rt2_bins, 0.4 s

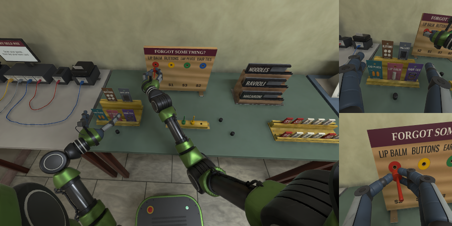R 752 50 209, 99 -15 -1, -15 -99 0, 9, tips 0 -13 144, 12 13 146, -12 14 147. L 486 282 182, 98 -8 -17, -9 -100 0, 126, tips 0 75 145, 12 -74 147, -12 -74 147. Base. Head -3 54. Camera 106 -2 703, 59 -3 -81, -5 -100 0

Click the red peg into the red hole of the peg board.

0 142 127 129 128 128 127 255 128 128 128 128 128 128 128 128 128 128 128 128 128 128 128 0 128 128 128 128 128 128 128 128 128 128 128 128 128 128
